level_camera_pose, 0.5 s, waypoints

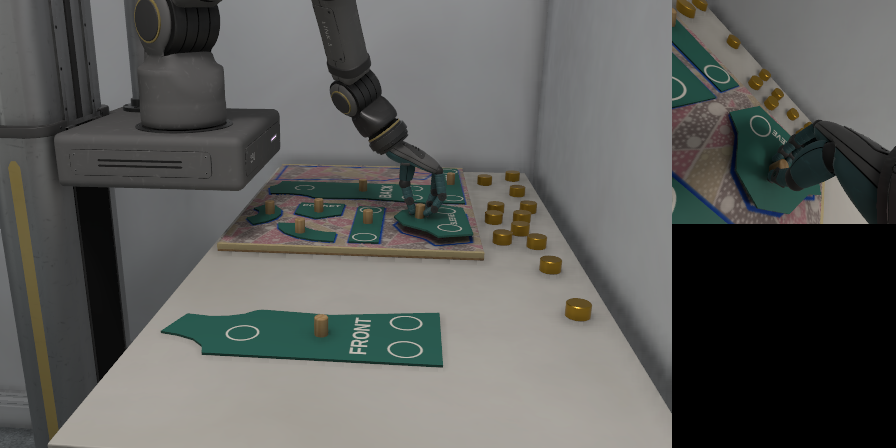R 136 323 1083, 0 100 0, 99 0 -13, 9, tips 11 28 105, 18 48 106, 4 51 105. Base. Camera 365, 0 31 95, 100 0 0
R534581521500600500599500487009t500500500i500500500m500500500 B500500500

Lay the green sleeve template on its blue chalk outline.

R534583520500600500599500483000t501510498i500493498m500496498
